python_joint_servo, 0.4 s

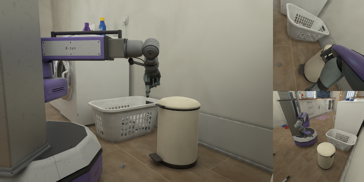R joints 91 90 49 37 -91 -91, 153 -514 448, 0 0 -100, 100 0 0, 65, tips 15 -10 122, 16 103 119, 6 37 87, -9 31 79, -18 32 71. Torso joints 146. Camera -727 -575 582, 98 13 -14, 14 -99 1
arm.servo_j([1.585, 1.576, 0.049, 0.647, -1.584, -1.580])
arm.gripper.move(0.065)
arm.move_thumb(0.015, -0.010, 0.122)
arm.move_index(0.016, 0.103, 0.119)
arm.move_middle(0.006, 0.037, 0.087)
arm.move_ring(-0.009, 0.031, 0.079)
arm.move_little(-0.018, 0.032, 0.071)
torso.move(0.146)

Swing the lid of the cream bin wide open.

arm.servo_j([1.586, 1.585, 0.050, 0.646, -1.592, -1.574])
arm.move_middle(0.007, 0.037, 0.087)
arm.move_ring(-0.009, 0.031, 0.078)
torso.move(0.104)
